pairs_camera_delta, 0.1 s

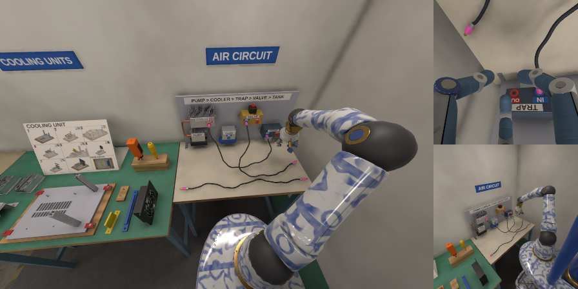R 379 -10 808, 20 39 90, -75 -53 39, 36, tips 0 -26 147, 22 13 147, -22 13 146. Base. Camera 736, 0 -69 -72

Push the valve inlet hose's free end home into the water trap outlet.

position x=+37 y=+28 z=+18 rotation rx=-4.5 ry=+6.3 rz=+5.1 grip=+1 thumb thumb_x=+0 thumb_y=+0 thumb_z=+0 index index_x=+0 index_y=+0 index_z=+0 middle middle_x=-1 middle_y=+1 middle_z=+0 | base forward=+0 left=+0 turn_left=+0.0
